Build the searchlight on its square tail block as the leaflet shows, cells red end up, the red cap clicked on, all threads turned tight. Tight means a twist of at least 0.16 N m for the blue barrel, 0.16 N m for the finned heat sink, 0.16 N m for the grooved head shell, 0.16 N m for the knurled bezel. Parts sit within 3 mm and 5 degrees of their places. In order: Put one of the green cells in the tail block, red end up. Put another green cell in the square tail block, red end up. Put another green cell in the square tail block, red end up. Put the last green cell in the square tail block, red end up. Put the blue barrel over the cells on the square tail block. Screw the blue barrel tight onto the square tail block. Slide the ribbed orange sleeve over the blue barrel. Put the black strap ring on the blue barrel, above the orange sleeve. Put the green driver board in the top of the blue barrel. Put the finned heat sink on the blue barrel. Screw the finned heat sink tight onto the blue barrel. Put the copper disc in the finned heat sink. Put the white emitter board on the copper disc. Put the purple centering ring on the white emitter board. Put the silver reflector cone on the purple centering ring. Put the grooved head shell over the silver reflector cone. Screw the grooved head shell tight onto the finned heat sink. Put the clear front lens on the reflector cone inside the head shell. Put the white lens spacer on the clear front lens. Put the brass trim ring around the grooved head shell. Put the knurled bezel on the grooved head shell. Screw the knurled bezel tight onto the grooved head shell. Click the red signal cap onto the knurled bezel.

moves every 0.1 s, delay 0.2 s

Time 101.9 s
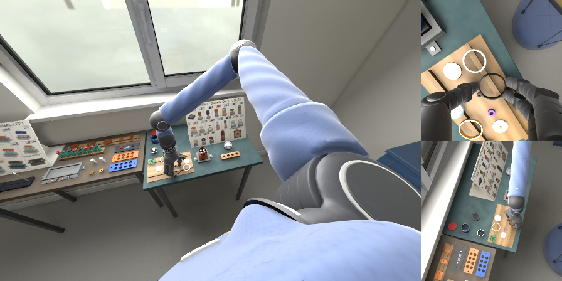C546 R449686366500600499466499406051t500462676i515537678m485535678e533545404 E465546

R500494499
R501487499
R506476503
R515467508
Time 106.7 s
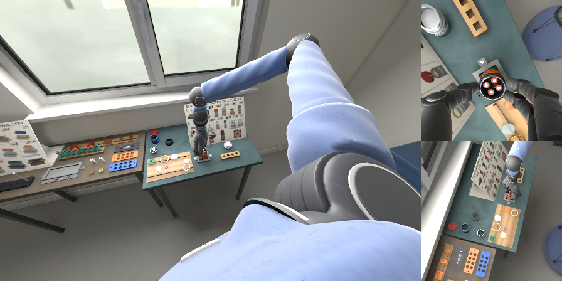C547 R489673392499600498467498405051t500462676i515537678m485535678e585540399 E465546

Rt500499500i500501500m500501500
Rt500498500i500502500m500503500
Rt500497500i500504500m500504500
hold
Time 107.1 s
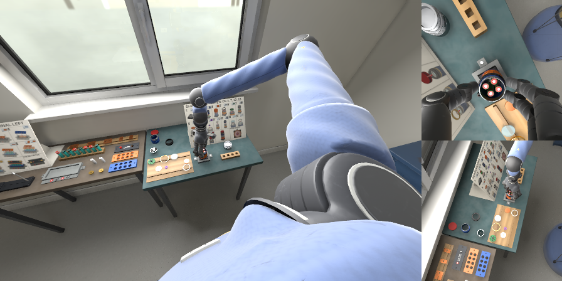C547 R489674391499600498467498405053t500461676i515537678m485535678e585540399 E465546

Ri500502500m500504500
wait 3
Rt500497501i500503501m500503501
Rt500485504i500515504m500515503
Rt500472505i500529504m500526503
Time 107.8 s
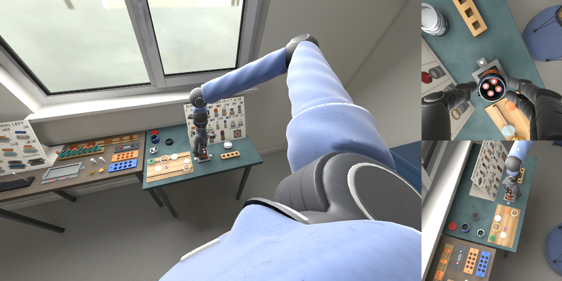C547 R489674391499600498467498405060t500458676i515541678m485541678e585540399 E465546

Rt500459500i500541500m500539500
Rt500468497i500530497m500535497
Ri500520496
Rt500491497
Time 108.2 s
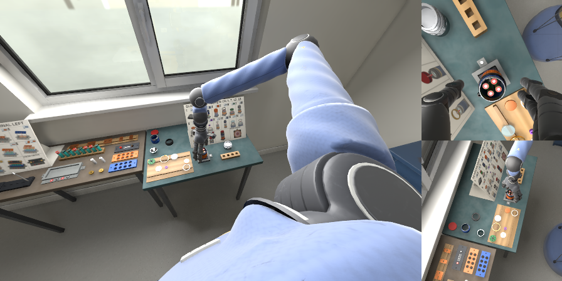C547 R489674391499600498467498405133t500422681i515577682m485576681e585540399 E465546

Rt500494498
hold
R499495499t500508500i500492500m500492500
R499488499t500513500i500489500m500489500
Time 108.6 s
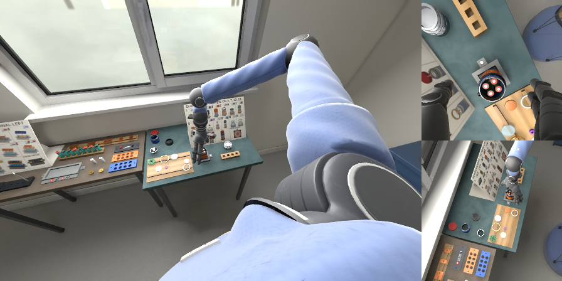C547 R489674391499600498467498405152t500408677i515590678m485590679e585540399 E465546

R499482499t500511499i500490499m500490499
R498479498t500509499i500490499m500491499
R492482498500498499500t500507500i500489500m500490500
R481489497500495499500t500506500i500488500m500489500
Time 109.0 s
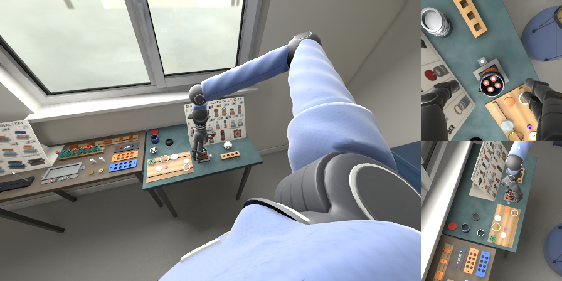C547 R488669391499600498467498405135t500420677i515578678m485578678e586539398 E465546

R470496495500493499500t500506500i500488500m500489500e467493508
R462498494500491500500t500507500i500489500m500489500
R457498493500490500500t500508500i500488500m500489500
R456499492500490500500t500508500i500488500m500489500
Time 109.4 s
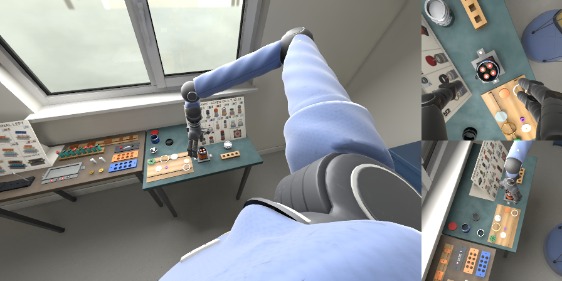C547 R479666390500600498475498403112t500429677i515563678m485564678e578536400 E465546

R455500492500490500500t500509500i500488499m500488500
R455501493500489501500t500509500i500488493m500488496e454499504
R456502492500489501500t500509500i500488487m500488490
R456501492500489501500t500509500i500489485m500487484
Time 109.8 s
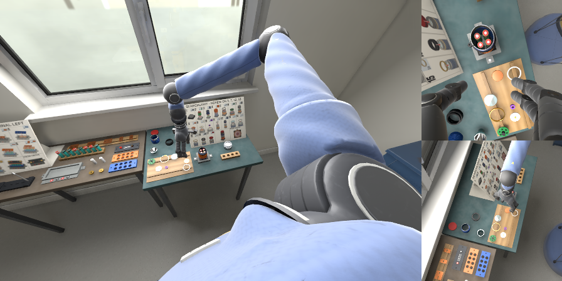C547 R461666388501600498489498401087t500439677i515548677m485550678e559535403 E465546

R456503492500490500500t500509498i500496492m500496492
R456503493501490501500t500512491i500498495m500497493
R456505493501490501500t500512486m500498496e457505497
R457506493500490501500t500510488i500499499m500499499e456504495
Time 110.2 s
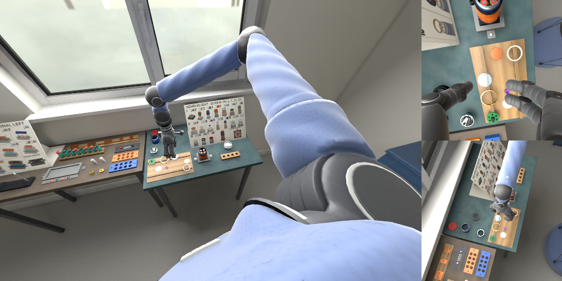C547 R443668385501600498505497400062t500451675i515535663m485537664e539535404 E465546

R456507492500489500500t500505500i500498499m500497498
R457508492500489501500t500497505i500500499m500500499
R458511493501490501500t500500499
R461514494501491501500t500501494m500500499
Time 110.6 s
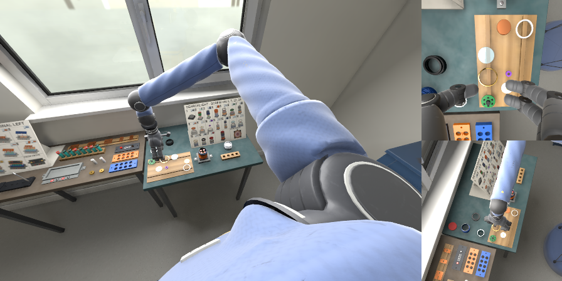C547 R425672383501600498520497402049t500463665i515534660m485534661e520536401 E465546

R467517494500493501500t500503492m500501500
R477518496500495501500e474514493
R488518497501497501500t500500498e485511496
R495513498
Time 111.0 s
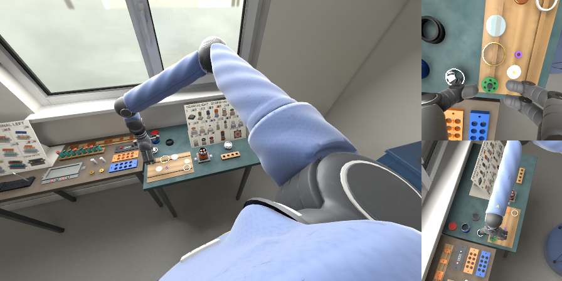C547 R410678381501600497532497405048t500464660i515534660m485534660e505541398 E465546

R500508499
R500502499500500500500
hold
hold
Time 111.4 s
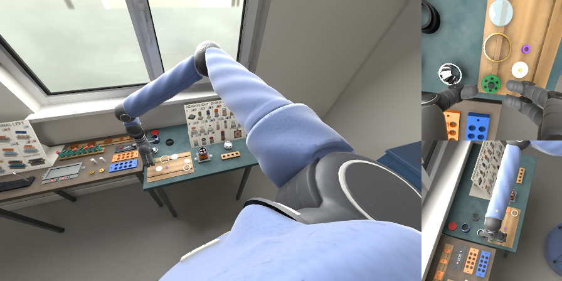C547 R408684381501600498534498406049t500464659i515534660m485535660e500544397 E465546

hold
R500499500500495500500
R500501501500490500500
R500507501500491500500
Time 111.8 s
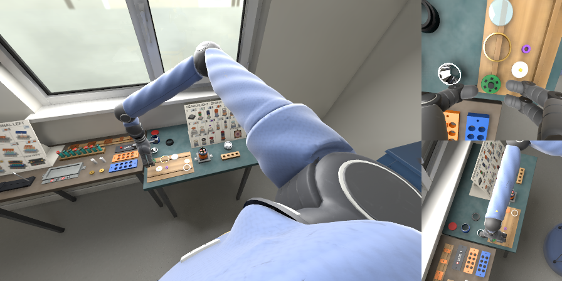C547 R408684381501600498534498406049t500464659i515534660m485535660e500545397 E465546

R500513500
R500514499
R500511498501499500500
hold
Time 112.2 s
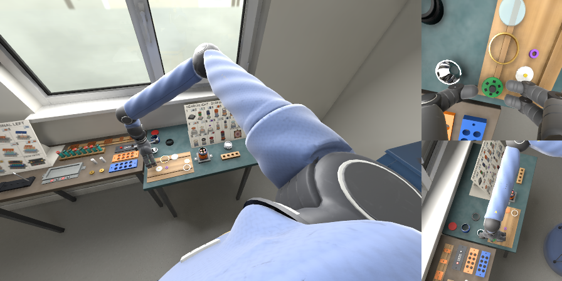C547 R408688381501600498544497410049t500464659i515534660m485535660e499546396 E465546

R499500498
hold
R500499499t500504500i500496500m500496500
Rt500505500i500495500m500495500
Ri500495500
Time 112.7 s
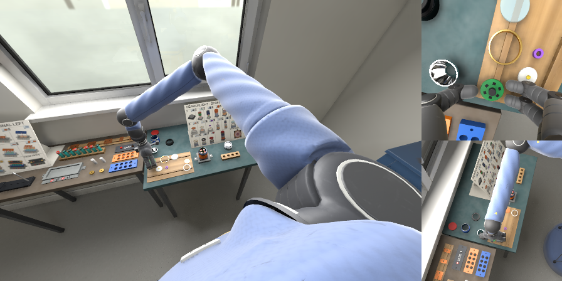C547 R408690381501600498544498410049t500464659i515534660m485535660e498548396 E465546

Rt500506500i500495500m500495500
Rt500505500i500495500m500495500
Rt500499500i500495500m500495500
Rt500500499i500499499m500499499
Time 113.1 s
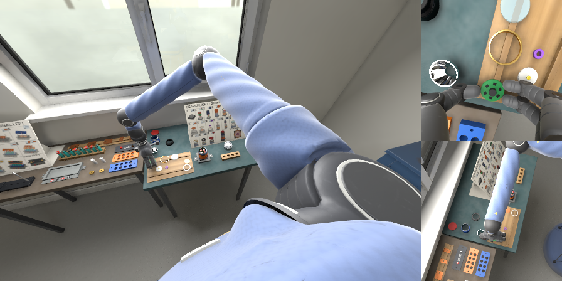C547 R408690381501600498544498410038t500469659i515529660m485530660e498548396 E465546

Rt500503498i500499499m500499499
hold
Rt500504499i500498500m500498499
hold
